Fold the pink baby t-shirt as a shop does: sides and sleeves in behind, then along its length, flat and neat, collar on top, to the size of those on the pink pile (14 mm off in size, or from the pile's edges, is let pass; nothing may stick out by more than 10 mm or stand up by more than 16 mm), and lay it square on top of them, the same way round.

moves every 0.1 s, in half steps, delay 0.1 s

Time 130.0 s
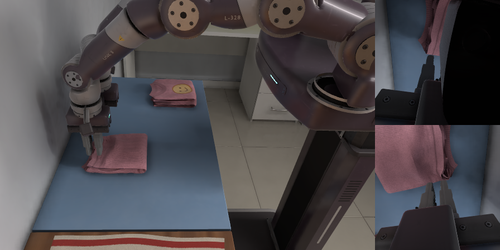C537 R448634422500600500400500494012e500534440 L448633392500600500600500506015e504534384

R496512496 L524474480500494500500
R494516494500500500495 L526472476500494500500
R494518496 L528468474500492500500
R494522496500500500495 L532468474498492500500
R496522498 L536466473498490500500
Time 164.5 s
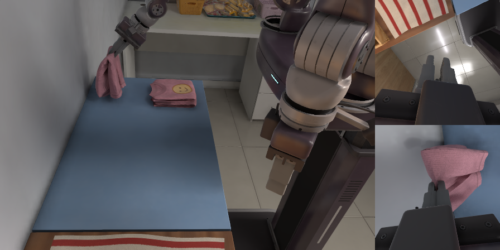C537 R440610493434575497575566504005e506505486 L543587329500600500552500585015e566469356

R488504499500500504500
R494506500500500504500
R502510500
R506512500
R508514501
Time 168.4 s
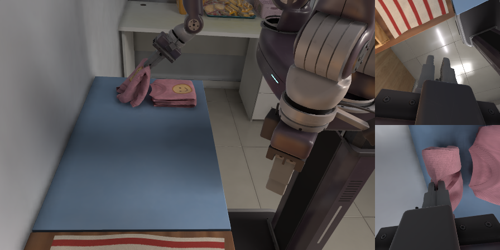C537 R473621495432574496573568504005e509510498 L543587329500600500552500585015e566470356

R530510502
R528512502
R526512502
R526512502
R528512500
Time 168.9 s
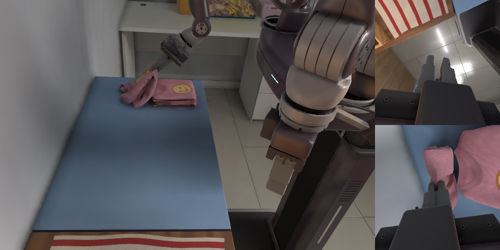C537 R479625495432574496574568504005e510514502 L543587329500600500552500585015e566470356

R526512500
R526512502
R526514502
R524514502
R524516502
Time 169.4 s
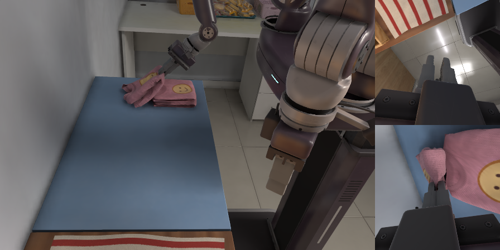C537 R486629496432574496573568504005e511519506 L543587329500600500552500585015e566470356

R522516500
R514510501
hold
R502498500
hold
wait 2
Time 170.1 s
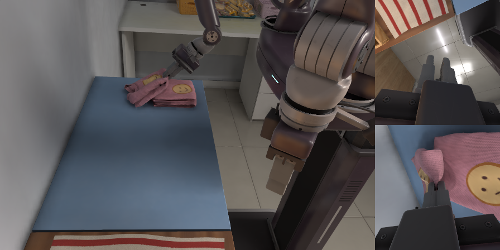C537 R489631496432574496574568504005e512522509 L543587329500600500552500585015e566470356

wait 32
R510502501
R518506501
R522508500502500498500
R520508502
R520508502500500498500
R520508502
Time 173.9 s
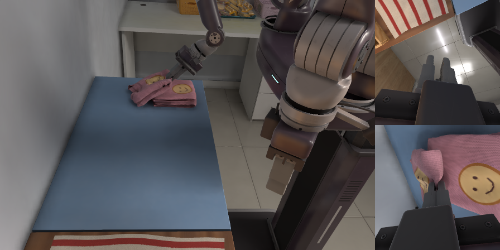C537 R492633496433574497574567505005e513525511 L543587329500600500552500585015e566470356

R520506500500500498500
R520506500500500498500
R520506500500500498500
R522504502500500498500
R520504502500500498500
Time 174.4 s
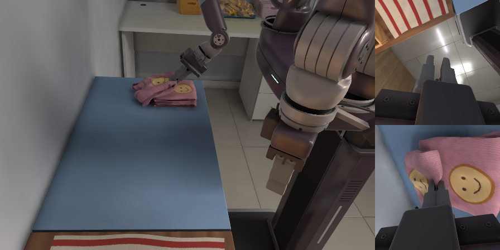C537 R497635496434575496575566505005e515528515 L543587329500600500552500585015e566470356

R520504502500500498500
R520504502500500496500e503510516 Le500502500
R522504500e503510516
R520504500500500498500
R520504502500500498500
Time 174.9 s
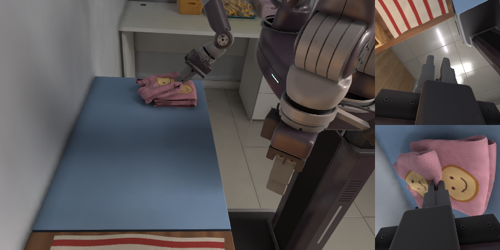C537 R502637496436577496577564505005e517530518 L543587329500600500552500585015e567470356

R520502502500502496500
R522502500
R520502500500500496500
R518502501
R512500501
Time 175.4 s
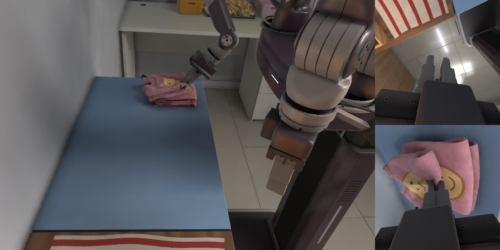C537 R507637497439579497579561505005e520531521 L543587329500600500552500585015e567470356

hold
hold
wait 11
R502500498
R506500498500500498500
R510500501
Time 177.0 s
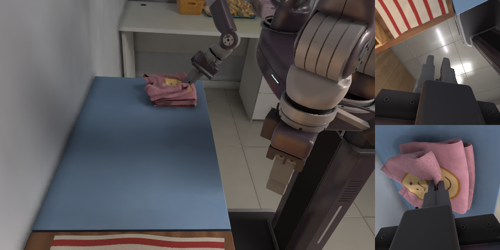C537 R508638497439579497579561505005e520532522 L543587329500600500552500585015e567470356

R512502501500500498500
R512502499500500496500
R512502499
R512502499500500496500
R514502501
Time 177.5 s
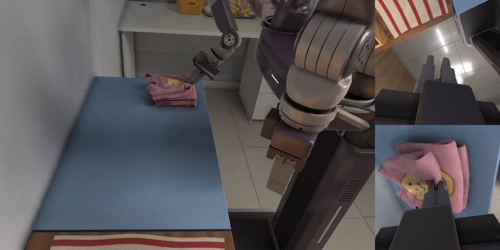C537 R511638497441581497580559505005e522532523 L543587329500600500552500585015e567470356

R514502501500500496500
R512502501
R510502501
R510502499500500498500
hold
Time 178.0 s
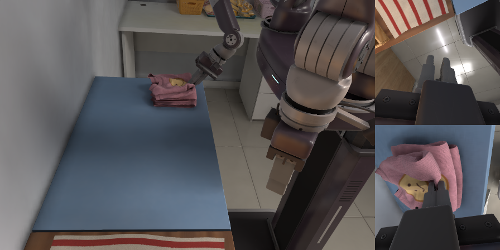C537 R513639497442582497581558505005e524533525 L543587329500600500552500585015e566470356

hold
hold
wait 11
R500498500500500498510
R496494500500500498511
R494492500
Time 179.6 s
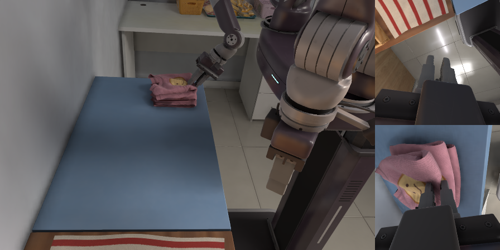C537 R514639497443582497582557505016e523532524 L543587329500600500552500585015e567470356

R494492500500500500504
R496494500
R498496500
R502492500
R508486501
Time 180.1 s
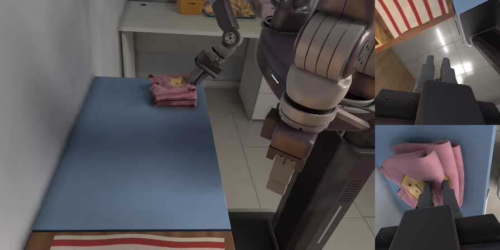C537 R513637497443582497582557505020e522530523 L543587329500600500552500585015e567470356

R512482501
R516480499
R518476499
R518472499e530472506 Le500498500
R518472501e530468504
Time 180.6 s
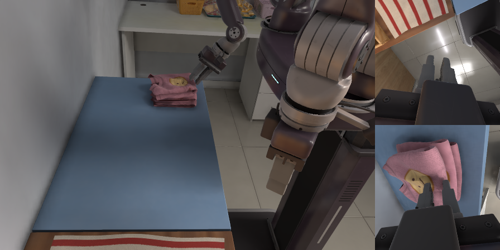C537 R516632497443582497582557505020e527525526 L543587329500600499552500585015e566470356

R518474501e532470502 Le500498500
R512484499e518482503
R504494498e506494500
Re500498500
hold
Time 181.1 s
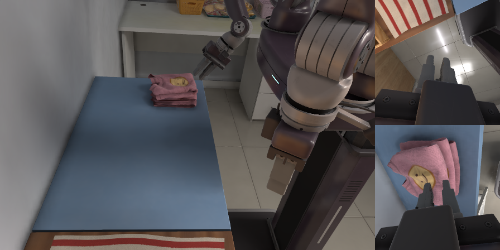C537 R519628497443582497582557505020e532521526 L543587329500600500552500585015e566470356

hold
R500494500506496498503
R498490498512492495506
R496488498515490493500
R494486498517488491503e477468456 Le500498500
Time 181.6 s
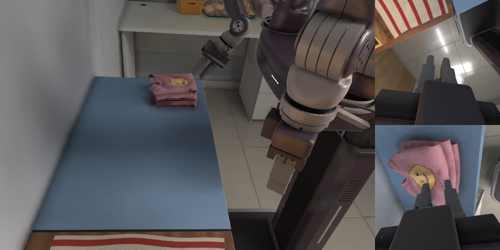C537 R518627497446584500583554512026e528518522 L543587329500600499552500585015e566470356

R494486498517486491500e482462448 Le500498500
R494484498519484489504e482460446
R494484498519484489500e480462450 Le500498500
R494484498519482489505
R494484498517480487500
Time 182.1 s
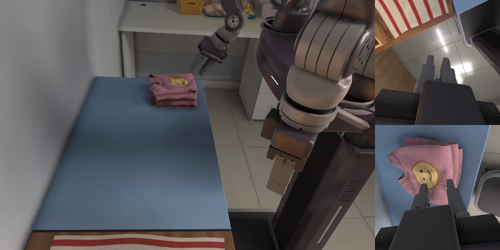C537 R517623497453588507584543532038e523509510 L543587329500600499552500585015e566470356

R492482499517480487504
R492482499517480485500
R492482497517478485505
R492482497517476485500
R492484497515476485505
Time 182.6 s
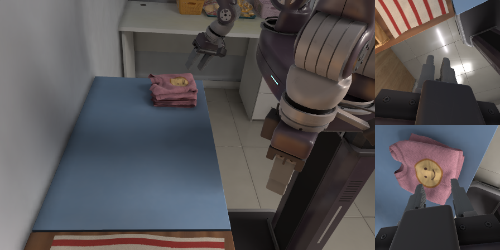C537 R514619496463592512580526554047e521499498 L543587329500600500552500585015e566470356

R492484497513474485500
R492482497511474485505
R492482499509474485500
R492484499507472485505
R492486499505472486500
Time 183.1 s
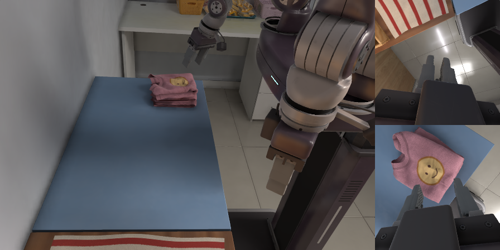C537 R512615496472595513567509574062e522491491 L543587329500600500552500585015e566470356

R492486497503472486506
R492486497501472486500
R490486497501470486504
R492488499501472486500
R492488499501472488505
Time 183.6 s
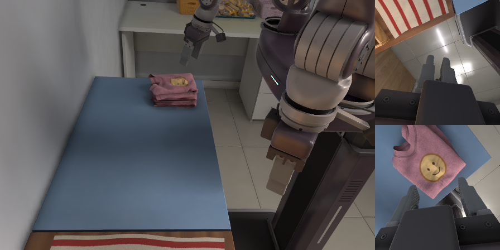C537 R510612495482598509546501589072e525486488 L543587329500600500552500585015e566470356

R492490497501472488500
R492490497499474488505
R494490498499474490500
R494492500499476490500
hold
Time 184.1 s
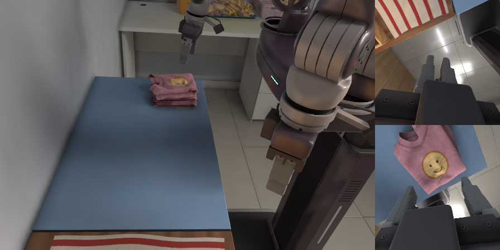C537 R507609495490599505524498597082e525484487 L543587329500600500552500585015e566470356

R500498500500496498500e490498501
Re488496503 Le500500500
hold
hold
R502498500500498500503
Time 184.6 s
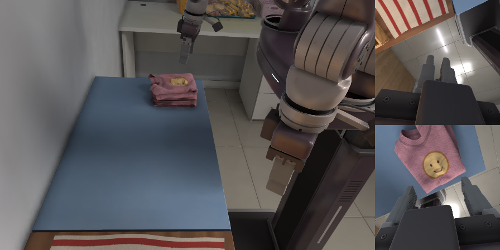C537 R507609495490599504522498598082e524483487 L543587329500600500552500585015e566470356

R500498500500494498500
R496496496498490496500
R496496496496486494504
R496496500498484494500
R496496502500482494503
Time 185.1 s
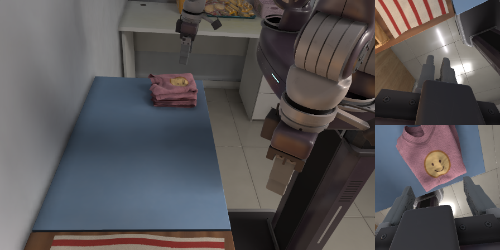C537 R506609494494600502512499599089e524483487 L543587329500600500552500585015e566470356

R496496502501482492500
R496496500499482492500
R496496498498484494500
R498496498498484496500
R498498500498488496500
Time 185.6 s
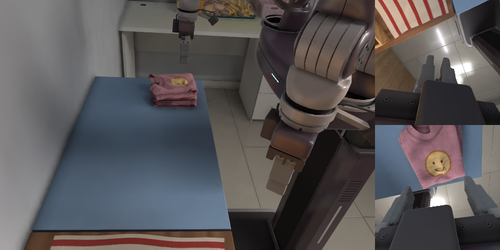C537 R505608494500600501496499600092e523483487 L543587329500600500552500585015e566470356

hold
hold
hold
R498498502500496500500
R494500506500490500500
R491502507500486500500
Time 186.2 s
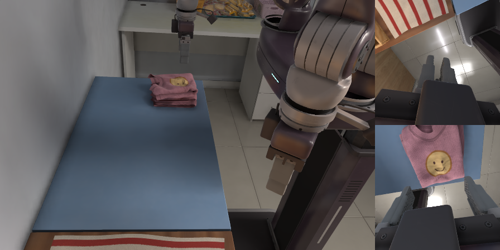C537 R504608495501600500492500600092e522484487 L543587329500600500552500585015e566470356

R489502509500484500500
R487502511500482500500
R487502511500480500500
R485502511500478502500
R485502511500476502500
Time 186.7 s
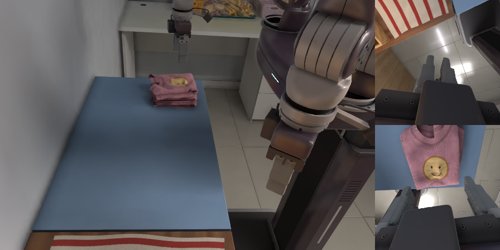C537 R501609497501600500476500597092e521486489 L543587329500600500552500585015e566470356

R485504513500476500500
R485504513502476500500
R483504513502474500500
R481506513500472500500
R481506515500472500500
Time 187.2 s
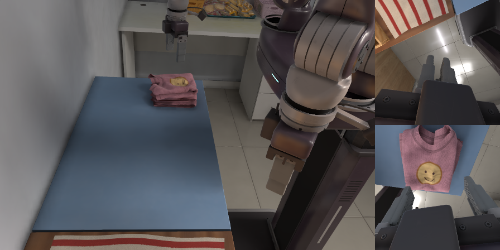C537 R496610501501600501455500589092e519489490 L543587329500600500552500585015e566470356

R481506515500470500500
R483506515500470500500
R481508515500470502500
R481508515500470502500
R481508515500468500500
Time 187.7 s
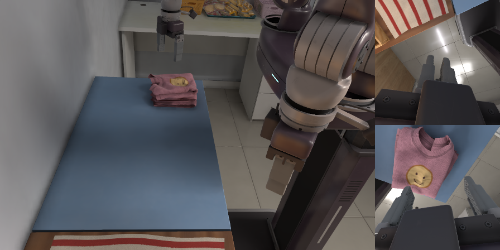C537 R491613504501600500432500574092e517492493 L543587329500600500552500585015e566470356

R481508517502468500500
R481510517502468500500
R483508515500468500500
R483508515500468500500
R481508515500466502500
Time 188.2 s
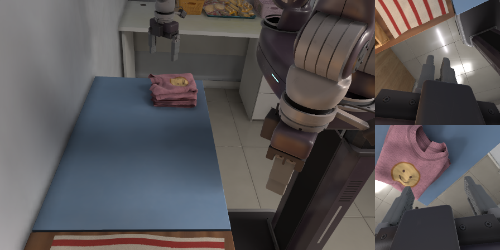C537 R485615508501600500414501551092e514497495 L543587329500600500552500585015e566470356

R481510515500466502500
R483510515500468500500
R483512515502468500500
R483512515502468500500
R483512515500468502500
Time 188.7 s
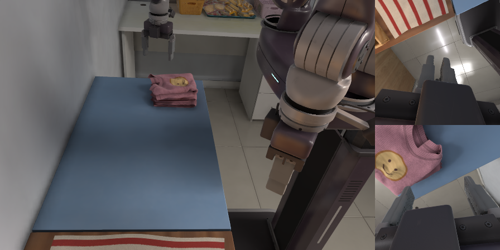C537 R480619512501600501403501523092e512502497 L543587329500600500552500585015e566470356

R485512515500468502500
R485512513500468500500
R485512513500470500500
R485512513500470500500
R487512511500470500500
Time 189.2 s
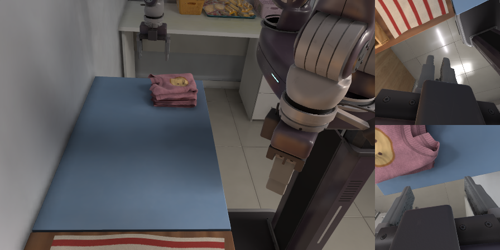C537 R476622516501600500400501495092e510508499 L543587329500600500552500585015e566470356

R487512511502472502500
R489514511502474502500
R489512511500474500500
R489512509500474500500
R489512509500476502500
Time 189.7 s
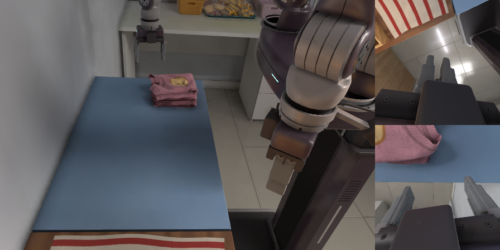C537 R472626519501600500405501470092e508513500 L543587329500600500552500585015e566470356

R491512509500478502500
R491510507500480500500
R491508507500480500500
R494508506500482500500
R496508506502484500500
